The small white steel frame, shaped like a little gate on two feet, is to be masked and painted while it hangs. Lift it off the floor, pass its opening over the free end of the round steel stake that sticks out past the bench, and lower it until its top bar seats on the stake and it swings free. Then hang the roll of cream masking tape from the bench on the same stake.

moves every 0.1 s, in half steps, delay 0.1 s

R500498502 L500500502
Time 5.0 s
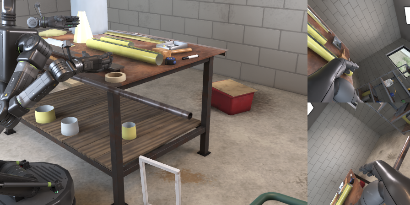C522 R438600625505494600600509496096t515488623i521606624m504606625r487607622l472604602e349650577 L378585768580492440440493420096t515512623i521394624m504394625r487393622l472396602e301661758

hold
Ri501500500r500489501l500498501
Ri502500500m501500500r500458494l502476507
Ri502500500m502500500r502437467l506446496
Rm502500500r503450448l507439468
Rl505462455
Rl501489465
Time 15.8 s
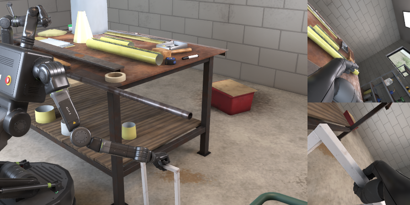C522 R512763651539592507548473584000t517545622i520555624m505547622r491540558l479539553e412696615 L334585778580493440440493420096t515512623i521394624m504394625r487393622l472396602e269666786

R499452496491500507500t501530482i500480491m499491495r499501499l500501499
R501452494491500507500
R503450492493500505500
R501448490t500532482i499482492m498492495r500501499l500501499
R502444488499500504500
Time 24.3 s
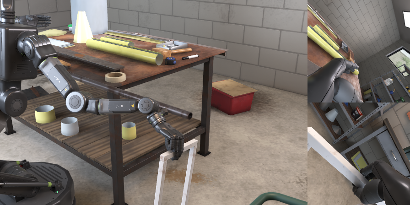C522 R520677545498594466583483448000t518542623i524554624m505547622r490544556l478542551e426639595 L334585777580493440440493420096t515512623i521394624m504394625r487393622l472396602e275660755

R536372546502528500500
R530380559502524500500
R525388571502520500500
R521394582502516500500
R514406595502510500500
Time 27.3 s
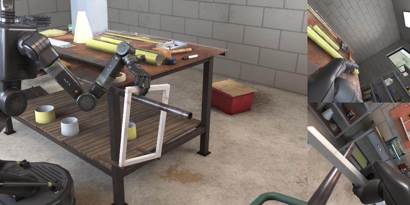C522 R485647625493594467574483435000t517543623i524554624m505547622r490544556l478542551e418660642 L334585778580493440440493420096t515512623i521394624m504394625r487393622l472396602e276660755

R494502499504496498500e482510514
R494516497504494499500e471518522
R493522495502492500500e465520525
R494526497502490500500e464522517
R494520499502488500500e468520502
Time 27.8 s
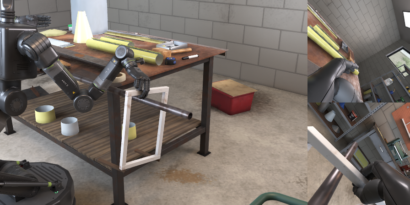C522 R484652625494594467576483438000t517543623i524554624m505547622r490544556l478542551e412663645 L334585778580493440440493420096t515512623i521394624m504394625r487393622l472396602e276660755

R496514501502490498500e477516495
R496508501504492498500
R496502501
R496500501506498497500
R496500501506500497500
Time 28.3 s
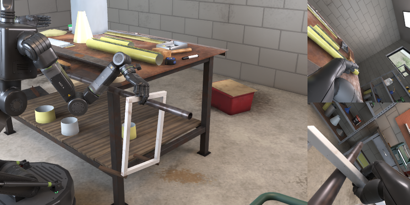C522 R484658624498594467581482444000t517543622i524554624m505547622r490544556l478542551e406667644 L334585778580492440440493420096t515512623i521394624m504394625r487393622l472396602e276660755

R496500501
R496500501504500499500
R496506499500500500500t500525487i496486494m500493495
Rt500509497i499495499m500497499
Rt500499500i501500500m500501500
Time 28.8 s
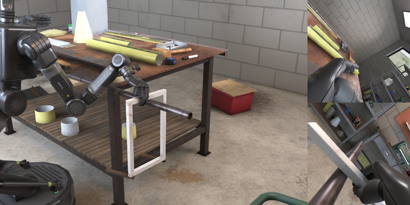C522 R484659624500595469580481443000t517543622i524554624m505547621r490544556l478542551e405667644 L333585778580492440440493420096t515512623i521394624m504394625r487393622l472396602e276660755

R498500498t501498500i501501500m501501500
Rt500498500i500501499m500501500
Rt500498500i500502500m500502500
Rt499494501i500506500m500508501r500499501l500499501
Rt498486501i500512500m501518501r500500503l500500503
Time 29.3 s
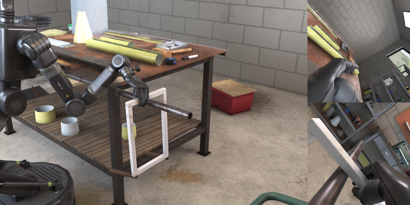C522 R484660624499595468580482443000t518540623i525556624m505549622r490544556l478542551e404667644 L333585778580492440440493420096t515512623i521394624m504394625r487393622l472396602e276660755

Rt498481501i499516501m501524502r500499504l500499504
Rm501517502r500498507l501497504
Rl501498505
Ri500503500r500499502
Rr500500502
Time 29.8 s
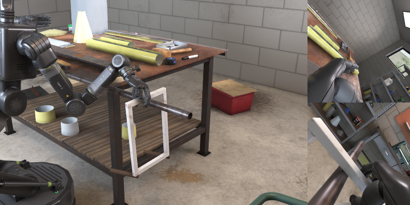C522 R484660624499595468580482443038t515521624i524573626m506574625r490541563l478539557e405667644 L333585778580492440440493420096t515512623i521394624m504394625r487393622l472396602e276660755

Rt500499500m500501500l501500502
hold
Rr500499501
Rr500499501
Rr500499501
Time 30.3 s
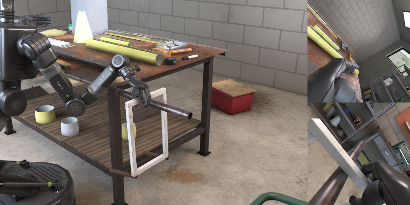C522 R484660624499595468580482443041t515519624i524575625m506575625r490541565l479539560e405667644 L333585778580492440440493420096t515512623i521394624m504394625r487393622l472396602e276660755

hold
hold
hold
hold
hold
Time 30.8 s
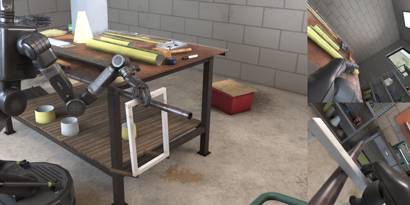C522 R484660624499595468580482443041t515519624i524575625m506575625r490540566l479539560e405667644 L333585778580492440440493420096t515512623i521394624m504394625r487393622l472396602e276660755

R498500500
hold
hold
hold
hold
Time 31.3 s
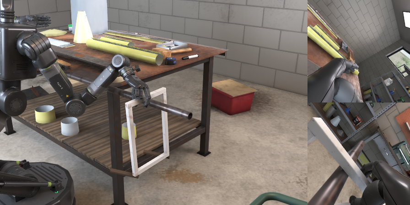C522 R484660624499595468580482443041t515519624i524575625m506575625r490540566l479539560e404668644 L333585778580492440440493420096t515512623i521394624m504394625r487393622l472396602e276660755

hold
hold
hold
hold
hold
R500492500
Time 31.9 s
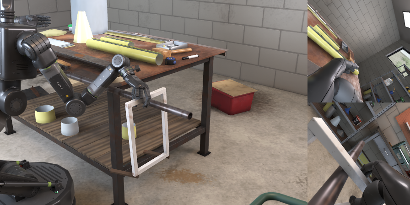C522 R484660624499595468580482443041t515519624i524575625m506575625r490540566l479539560e404668644 L333585778580492440440493420096t515512623i521394624m504394625r487393622l472396602e276660755

R500484502
R501470504500498498500
R499458506501496496500
R496446515501494496500
R491442525501492496500i500499500
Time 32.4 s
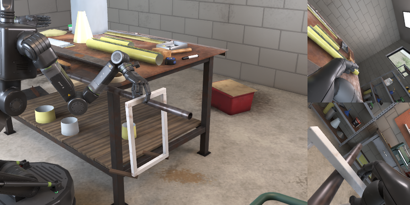C522 R484654625501595469581481444041t515519624i524575625m506575625r490540566l479539560e407666645 L333585778580492440440493420096t515512623i521394624m504394625r487393622l472396602e276660755

R483446544499490492500
R474452562499486490500
R462462583500480486500
R454470595502474484500e463514527
R446480602502472482500e450520522
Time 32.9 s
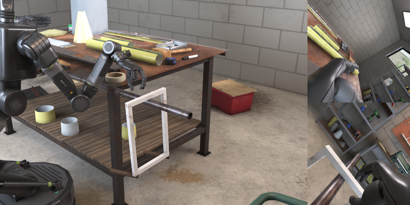C522 R478643640513594470585474454040t515519624i524574625m506575625r490540566l479539560e408665651 L333585778580492440440493420096t515512623i521394624m504394625r487393622l472396602e276660755

R444484602502472482500e446520521
R442488600504474483500e442518521
R440492600504474487500
R440496598505478491500
R440498598507480493500e460506521
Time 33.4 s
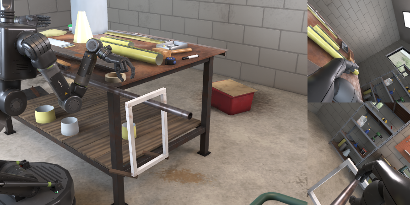C522 R463639667533592478589462475040t515519624i524574625m506575625r490540566l479539560e392669657 L333585778580492440440493420096t515512623i521394624m504394625r487393622l472396602e276660755

R442500596510484497500e480502515
R442500596512484500500e499496510
R440498596515486504500e510490519
R437496593515488506500e510486529
R433494589515490508500
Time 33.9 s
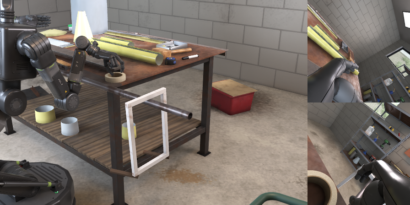C522 R448639691535593491591463483040t515519624i524574625m506575625r490540566l479539560e390669661 L333585778580492440440493420096t515512623i521394624m504394625r487393622l472396602e276660755

R432492585513490508500
R435490575513492506500e447486557
R443490562511494505500e448486547
R459492542507496505500e460490533
R473494526504496503500e476492521
